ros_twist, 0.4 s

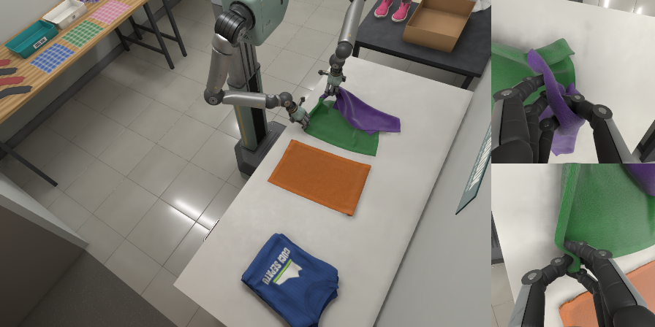R 361 -105 841, 37 25 -89, 92 0 39, 1, tips 0 -9 143, 23 -5 144, 0 9 149, -23 -7 141. L 416 128 916, -2 14 -99, -2 99 14, 0, tips 0 -15 126, 23 -44 146, 0 -26 150, -23 6 143. Base. Camera 885 -1110 2266, -40 37 -84, 82 56 -14

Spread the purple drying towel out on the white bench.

right_twist: {linear: {x: 0.000, y: 0.001, z: 0.000}, angular: {x: 0.00, y: 0.00, z: 0.00}}
right_gripper: {position: 0.000}
right_thumb: {thumb_x: 0.000, thumb_y: 0.000, thumb_z: 0.000}
right_index: {index_x: 0.000, index_y: 0.000, index_z: 0.000}
right_middle: {middle_x: 0.000, middle_y: 0.000, middle_z: 0.000}
right_ring: {ring_x: 0.000, ring_y: 0.000, ring_z: 0.000}
left_twist: {linear: {x: 0.006, y: 0.022, z: 0.008}, angular: {x: 0.00, y: 0.00, z: 0.00}}
left_gripper: {position: 0.000}
left_thumb: {thumb_x: 0.000, thumb_y: 0.000, thumb_z: 0.000}
left_index: {index_x: 0.000, index_y: 0.000, index_z: 0.000}
left_middle: {middle_x: 0.000, middle_y: -0.003, middle_z: 0.001}
left_ring: {ring_x: 0.000, ring_y: 0.000, ring_z: 0.000}
cmd_vel: {linear: {x: 0.000, y: 0.000}, angular: {z: 0.000}}
